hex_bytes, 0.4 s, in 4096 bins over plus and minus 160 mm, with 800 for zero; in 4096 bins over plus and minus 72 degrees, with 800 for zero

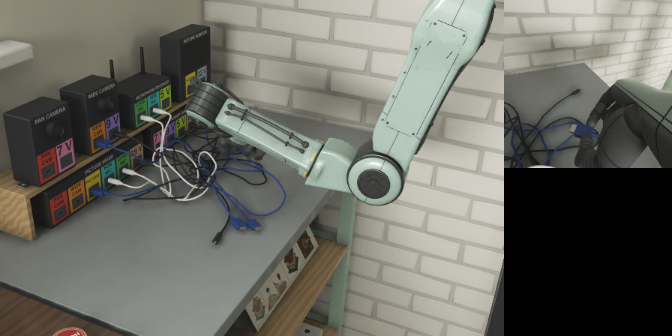R -11 620 1279, -20 84 50, 93 0 37, 6, tips 22 38 129, 24 72 132, 8 54 75, -14 52 67. Base. Camera 707, 1 46 89, 100 -2 0

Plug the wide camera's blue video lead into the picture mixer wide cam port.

68C3997768B58036D4FFF800800800800800800800800800800800800800800800
